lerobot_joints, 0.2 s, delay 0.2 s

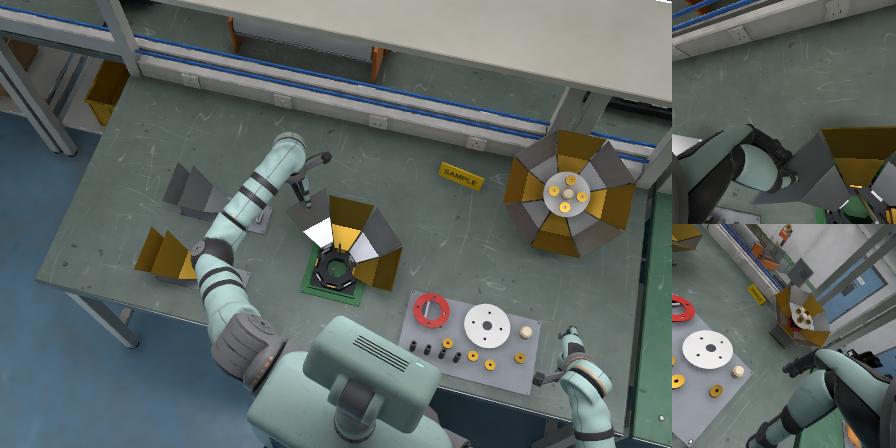R joints 7 54 -4 130 75 -94 52, 393 -293 202, 0 0 -100, 97 25 0, 81, tips 13 -10 103, 17 85 106, 3 88 105. L joints 31 49 -10 82 104 -133 120, 458 383 151, -33 -56 -76, -38 -66 65, 0, tips 13 -33 104, 20 -44 105, 6 -44 105. Torso joints 336. Base. Camera -157 -80 1718, 35 22 -91, 50 -87 -1
{"right_j1.pos": 7.2, "right_j2.pos": 54.2, "right_j3.pos": -4.3, "right_j4.pos": 130.4, "right_j5.pos": 75.2, "right_j6.pos": -94.4, "right_j7.pos": 51.7, "right_grip.pos": 100, "right_thumb_x.pos": 12.6, "right_thumb_y.pos": -9.7, "right_thumb_z.pos": 103.4, "right_index_x.pos": 17.4, "right_index_y.pos": 84.6, "right_index_z.pos": 105.6, "right_middle_x.pos": 3.3, "right_middle_y.pos": 88.4, "right_middle_z.pos": 105.0, "left_j1.pos": 30.9, "left_j2.pos": 49.0, "left_j3.pos": -10.2, "left_j4.pos": 81.8, "left_j5.pos": 104.0, "left_j6.pos": -133.0, "left_j7.pos": 119.5, "left_grip.pos": 0, "left_thumb_x.pos": 12.6, "left_thumb_y.pos": -32.9, "left_thumb_z.pos": 104.5, "left_index_x.pos": 20.0, "left_index_y.pos": -44.3, "left_index_z.pos": 105.1, "left_middle_x.pos": 5.9, "left_middle_y.pos": -44.3, "left_middle_z.pos": 105.1, "t1.pos": 336.0, "forward.pos": 0.0, "left.pos": 0.0, "turn_left.pos": 0.0}

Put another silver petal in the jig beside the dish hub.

{"right_j1.pos": 7.2, "right_j2.pos": 54.2, "right_j3.pos": -4.3, "right_j4.pos": 130.4, "right_j5.pos": 75.2, "right_j6.pos": -94.3, "right_j7.pos": 51.6, "right_grip.pos": 100, "right_thumb_x.pos": 12.4, "right_thumb_y.pos": -9.5, "right_thumb_z.pos": 103.1, "right_index_x.pos": 17.5, "right_index_y.pos": 87.7, "right_index_z.pos": 104.5, "right_middle_x.pos": 3.3, "right_middle_y.pos": 88.4, "right_middle_z.pos": 104.9, "left_j1.pos": 30.2, "left_j2.pos": 48.4, "left_j3.pos": -10.0, "left_j4.pos": 81.7, "left_j5.pos": 102.5, "left_j6.pos": -131.9, "left_j7.pos": 118.6, "left_grip.pos": 0, "left_thumb_x.pos": 13.7, "left_thumb_y.pos": -43.0, "left_thumb_z.pos": 100.6, "left_index_x.pos": 19.0, "left_index_y.pos": -40.3, "left_index_z.pos": 103.6, "left_middle_x.pos": 5.4, "left_middle_y.pos": -40.3, "left_middle_z.pos": 103.3, "t1.pos": 336.0, "forward.pos": 0.0, "left.pos": 0.0, "turn_left.pos": 0.0}
